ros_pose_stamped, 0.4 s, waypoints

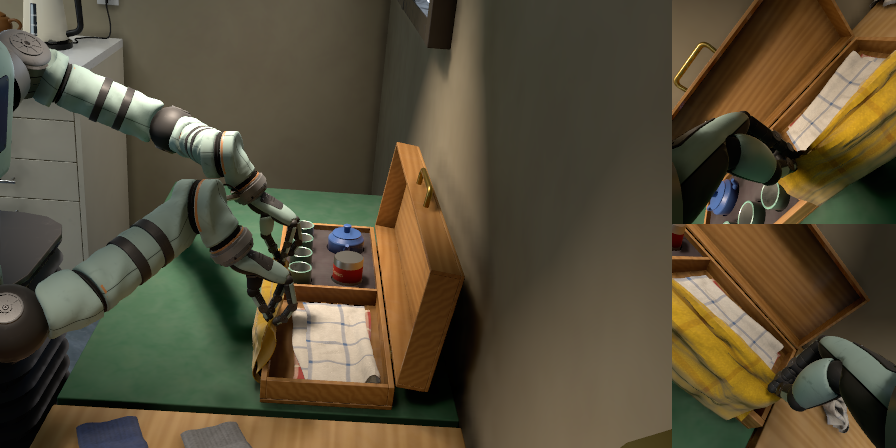R 578 -174 906, 3 -1 -100, 100 0 3, 0, tips 10 40 101, 17 36 103, 3 50 104. L 579 31 907, 3 0 -100, -100 -1 -3, 0, tips 12 -37 103, 19 -45 106, 4 -48 104. Base. Camera 630 -1145 1483, 3 92 -40, 100 0 8
right_pose: {position: {x: 0.5780, y: -0.1739, z: 0.9062}, orientation: {x: 0.705, y: 0.709, z: 0.008, w: 0.013}}
right_gripper: {position: 0.0000}
right_thumb: {thumb_x: 0.0096, thumb_y: 0.0397, thumb_z: 0.1009}
right_index: {index_x: 0.0169, index_y: 0.0355, index_z: 0.1029}
right_middle: {middle_x: 0.0031, middle_y: 0.0501, middle_z: 0.1044}
left_pose: {position: {x: 0.5789, y: 0.0308, z: 0.9069}, orientation: {x: -0.710, y: 0.704, z: -0.012, w: 0.009}}
left_gripper: {position: 0.0000}
left_thumb: {thumb_x: 0.0117, thumb_y: -0.0372, thumb_z: 0.1028}
left_index: {index_x: 0.0191, index_y: -0.0448, index_z: 0.1063}
left_middle: {middle_x: 0.0035, middle_y: -0.0477, middle_z: 0.1042}
base: {forward: 0.0000, left: 0.0000, turn_left: 0.000}

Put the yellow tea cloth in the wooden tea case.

right_pose: {position: {x: 0.6742, y: -0.1738, z: 0.8534}, orientation: {x: 0.702, y: 0.708, z: 0.053, w: 0.054}}
right_thumb: {thumb_x: 0.0156, thumb_y: 0.0557, thumb_z: 0.0928}
right_index: {index_x: 0.0159, index_y: 0.0236, index_z: 0.0962}
right_middle: {middle_x: 0.0036, middle_y: 0.0435, middle_z: 0.1016}
left_pose: {position: {x: 0.6740, y: 0.0311, z: 0.8547}, orientation: {x: -0.706, y: 0.704, z: -0.055, w: 0.052}}
left_thumb: {thumb_x: 0.0160, thumb_y: -0.0589, thumb_z: 0.0917}
left_index: {index_x: 0.0152, index_y: -0.0236, index_z: 0.0962}
left_middle: {middle_x: 0.0040, middle_y: -0.0421, middle_z: 0.1014}
base: {forward: -0.0001, left: 0.0000, turn_left: 0.000}
